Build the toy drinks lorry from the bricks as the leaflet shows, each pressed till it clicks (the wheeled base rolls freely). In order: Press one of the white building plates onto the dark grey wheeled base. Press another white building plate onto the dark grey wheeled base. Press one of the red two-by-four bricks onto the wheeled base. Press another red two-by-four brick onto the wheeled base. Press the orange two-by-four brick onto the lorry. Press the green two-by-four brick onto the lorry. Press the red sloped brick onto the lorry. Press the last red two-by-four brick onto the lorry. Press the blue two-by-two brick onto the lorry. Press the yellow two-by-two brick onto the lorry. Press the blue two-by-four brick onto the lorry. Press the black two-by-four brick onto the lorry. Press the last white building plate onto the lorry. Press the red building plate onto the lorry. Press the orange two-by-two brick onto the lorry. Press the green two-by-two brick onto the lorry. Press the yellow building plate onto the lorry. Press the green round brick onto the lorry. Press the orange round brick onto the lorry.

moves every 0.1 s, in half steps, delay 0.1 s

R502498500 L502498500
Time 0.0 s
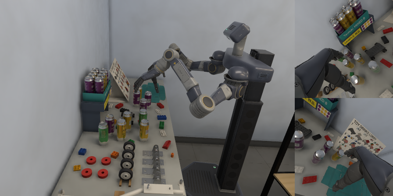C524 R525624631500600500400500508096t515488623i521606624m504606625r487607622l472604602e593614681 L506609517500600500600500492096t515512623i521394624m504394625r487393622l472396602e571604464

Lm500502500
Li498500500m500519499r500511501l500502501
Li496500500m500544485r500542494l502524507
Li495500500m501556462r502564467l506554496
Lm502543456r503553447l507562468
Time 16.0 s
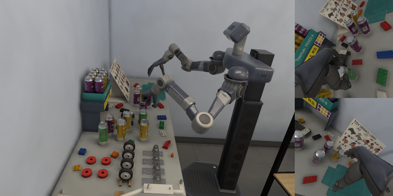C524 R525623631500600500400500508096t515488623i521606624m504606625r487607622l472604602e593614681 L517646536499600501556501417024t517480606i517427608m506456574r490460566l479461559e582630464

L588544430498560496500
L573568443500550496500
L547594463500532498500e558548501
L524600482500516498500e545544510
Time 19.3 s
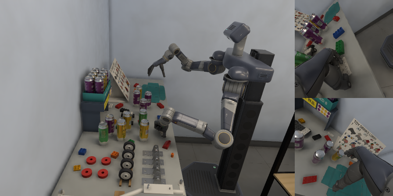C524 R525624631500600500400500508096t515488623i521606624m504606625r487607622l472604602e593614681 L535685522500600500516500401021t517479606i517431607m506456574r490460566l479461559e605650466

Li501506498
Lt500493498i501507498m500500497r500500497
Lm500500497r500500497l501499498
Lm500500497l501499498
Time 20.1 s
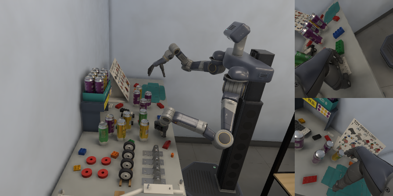C524 R525623631500600500400500508096t515488623i521606624m504606625r487607622l472604602e593614681 L535685522500600500516500401020t517478607i517430607m506456567r491460559l479460554e605650466

L502488500
L502466500
L502440500m500499498r499499499l500499499e480474482
L502410500e470460475
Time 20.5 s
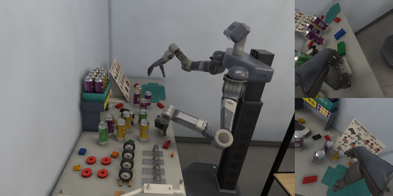C524 R525624631500600500400500508096t515488623i521606624m504606625r487607622l472604602e593614681 L535678522500600500516500401020t517477607i517430608m506456564r490459557l479459552e602647464

L500388502500496500500e462452475
L489384509500478500500r500498499e460452482
L474394521500458500500e457454488
L447414537500446500500e440452502
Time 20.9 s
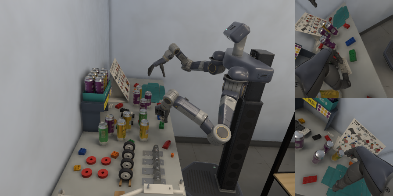C524 R525623631500600500400500508096t515488623i521606624m504606625r487607622l472604602e593614681 L532654524500600500532500405020t517477607i517430608m506455563r490457556l478458552e594637459

L423434553502444500500e423450519
L407454563502446500500e417452534
L402472565500448500500e416454546
L400486568500450502500e421460558
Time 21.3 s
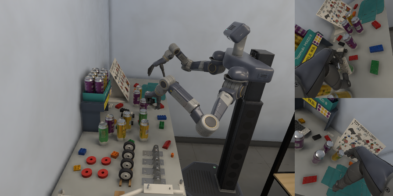C524 R525624631500600500400500508096t515488623i521606624m504606625r487607622l472604602e593614681 L513643537501600500567499426020t517477607i517430608m506455563r490457556l478458551e576626466

L400498568500452502500e426466569
L400512568500450502500e433472579
L402524565500448502500e440476588
L409542561498444502500e450486593
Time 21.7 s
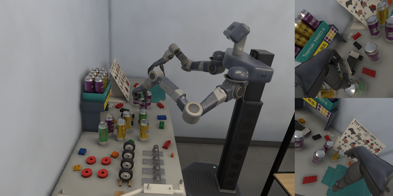C524 R525623631500600500400500508096t515488623i521606624m504606625r487607622l472604602e593614681 L491644552501600501590500456020t517477607i517430608m506455563r490457556l478458551e561619483

L420562552498442502500e461496594
L447584535498448502500e481514574
L473598517500458502500e495530553
L492594501500476502500
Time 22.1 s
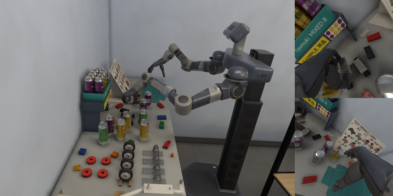C524 R525624631500600500400500508096t515488623i521606624m504606625r487607622l472604602e593614681 L478661561500600500600500492020t517477607i517430608m506455563r490457556l478458551e556620499

L500576496
L502544496
hold
hold
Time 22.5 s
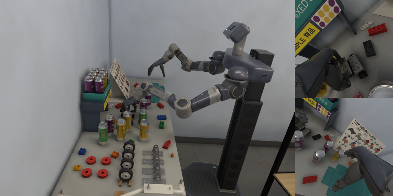C524 R525624631500600500400500508096t515488623i521606624m504606625r487607622l472604602e593614681 L477671561500600500600500495020t517477607i517430608m506455563r490457556l478458551e558625500

hold
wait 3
L504498498
hold
hold
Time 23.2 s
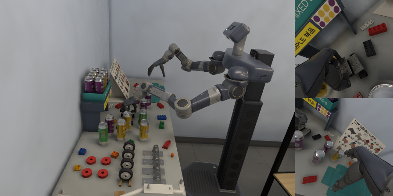C524 R525624631500600500400500508096t515488623i521606624m504606625r487607622l472604602e593614681 L478671560500600500600500495020t517477607i517430608m506455563r490457556l478458551e558625500

hold
L502514500502500504500
L502526500507502505500
L502520500
L502506498
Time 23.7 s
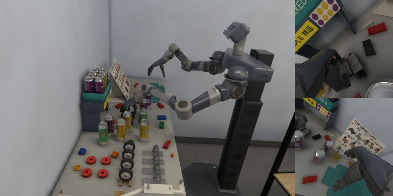C524 R525624631500600500400500508096t515488623i521606624m504606625r487607622l472604602e593614681 L478675561498600503600503495020t517477607i517430608m506455563r490457556l478458551e559628499

hold
hold
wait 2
L502500498
L502502498
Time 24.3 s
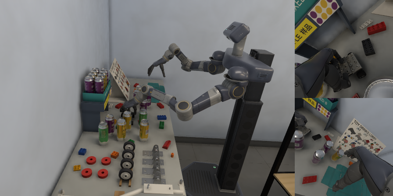C524 R525624631500600500400500508096t515488623i521606624m504606625r487607622l472604602e593614681 L478675561497600503600503495020t517477607i517430608m506455563r490457556l478458551e559629499

L502504498
L504504500
L504504500
L504508498
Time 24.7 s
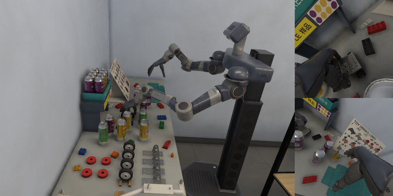C524 R525624631500600500400500508096t515488623i521606624m504606625r487607622l472604602e593614681 L478676561497600503600503495020t517477607i517430608m506455563r490457556l478458551e559629499

L504512496498500498500
L505516493
L506520495
L506524495
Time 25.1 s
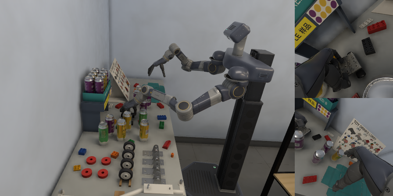C524 R525623631500600500400500508096t515488623i521606624m504606625r487607622l472604602e593614681 L478676560497600502600503494020t517477606i517429607m506455563r490457556l478458551e559629499

L507526493498500496500
L507530491
L507532493497500494500
L509536493
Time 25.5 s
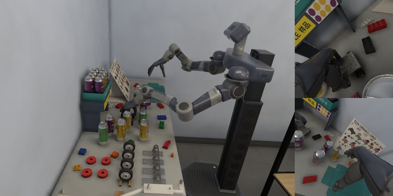C524 R525623631500600500400500508096t515488623i521606624m504606625r487607622l472604602e593614681 L478677560497600502600503494020t517477605i517429606m506455563r490457556l478458551e560630499

L509538493e502506502
L509542491497500494500
L498502498500500500500
hold
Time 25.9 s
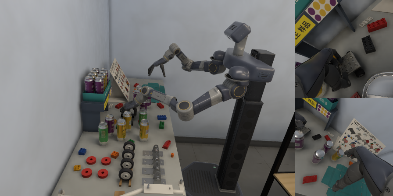C524 R525623631500600500400500508096t515488623i521606624m504606625r487607622l472604602e593614681 L478677559497600501600503494020t517476604i517428606m506455563r490457556l478458551e559629499

hold
hold
hold
hold
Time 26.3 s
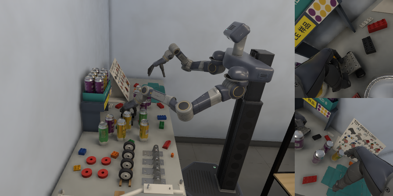C524 R525624631500600500400500508096t515488623i521606624m504606625r487607622l472604602e593614681 L477677560497600502600503494020t517477606i517430607m506455563r490457556l478458551e560629499

hold
L502504498t500496499i501505499
L502502498t500499500i500501500
Lt500501500i500499500
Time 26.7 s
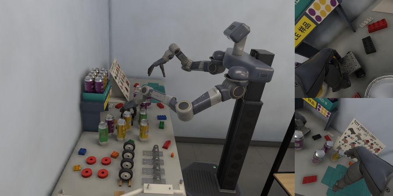C524 R525623631500600500400500508096t515488623i521606624m504606625r487607622l472604602e593614681 L478677560497600502600503494020t517477606i517429608m506455563r490457556l478458551e559629499

L502496498t500503500i500497500
L502480498
L502464500
L504472500m500501505r500502504l500501502
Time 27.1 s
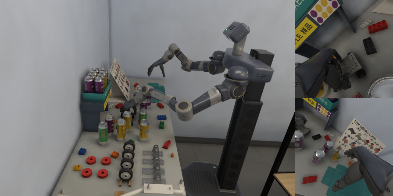C524 R525624631500600500400500508096t515488623i521606624m504606625r487607622l472604602e593614681 L477673559497600501600503494024t517480606i517427608m506455563r490457556l478458551e559628498

Lm500502507l501502505
Lm500502508r500502507
Lm500500506l500501502
L500494500m500499504r500501504l500500502
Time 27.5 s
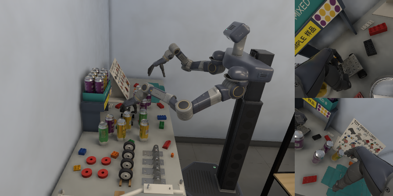C524 R525623631500600500400500508096t515488623i521606624m504606625r487607622l472604602e593614681 L478672559497600502600503494023t517480606i517427608m506457571r490459562l479460556e559627498

L502472500m500499503r500500502l500500502
L502450498r500500502
L502442498r500500502l500500502
L502448500
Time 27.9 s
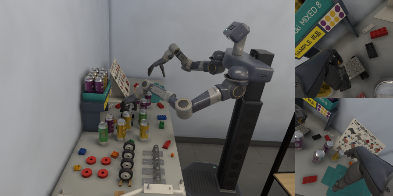C524 R525623631500600500400500508096t515488623i521606624m504606625r487607622l472604602e593614681 L477663559497600502600503494024t517480606i517427608m506456574r490460565l479461558e558624498

L504468500
hold
L502500498
hold
hold
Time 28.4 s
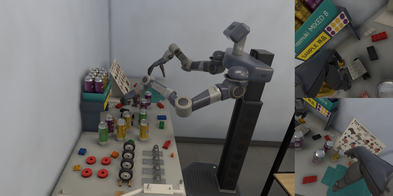C524 R525624631500600500400500508096t515488623i521606624m504606625r487607622l472604602e593614681 L478659560497600502600503494024t517480606i517427608m506456574r490460566l478461559e557622498

hold
Lt500501502i499498502m500500501
Lt500505509i500492511m499499512
Lt501515516i501480516m499486534
Lt499526516i503473514m499463547
Lt499526508i505480506m501442538
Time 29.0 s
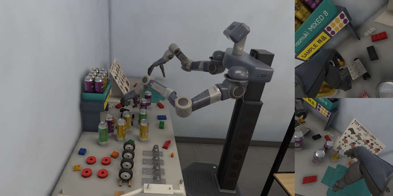C524 R525624631500600500400500508096t515488623i521606624m504606625r487607622l472604602e593614681 L478659560497600502600503494053t518494622i517406624m505446607r490460566l478461559e557622498

Li505489500m501456518
Lt499508498i505496499m501470503
Lm501488499
Lt499502500
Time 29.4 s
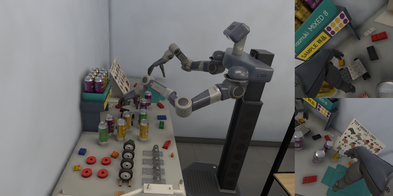C524 R525624631500600500400500508096t515488623i521606624m504606625r487607622l472604602e593614681 L478659560497600502600503494096t516512623i523394624m506397625r490460566l478461559e557622498

Lm500497500
hold
hold
L506466501500502500500t500498501i500503501m500502500
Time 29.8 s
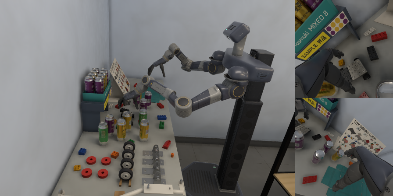C524 R525624631500600500400500508096t515488623i521606624m504606625r487607622l472604602e593614681 L478659560497600502600503494096t515513623i524394624m506393625r490460566l478461559e557622498

L513436511500506500500t500490502i500509502m500510500
L537424535500518500500t500488501i500509501m500512500e488466501
L562428560500530498500t500493501m500511500e490468503
L577442575500540498500t500497500i500504500m500505500
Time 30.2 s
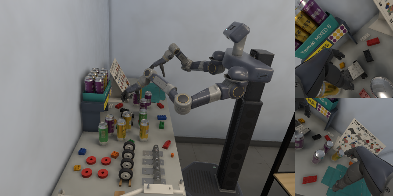C524 R525624631500600500400500508096t515488623i521606624m504606625r487607622l472604602e593614681 L485645567498600502598502481083t515502625i524404625m506405625r490460566l478461559e555616498

L586462584500544498500i500501500m500501500
L590478586500544498500t500494501i500503501m500501500r500500499
L591488588500546500500t500498500i500503500r499500500e494500527
L590498586498546500500i500501500m500502500e495500531
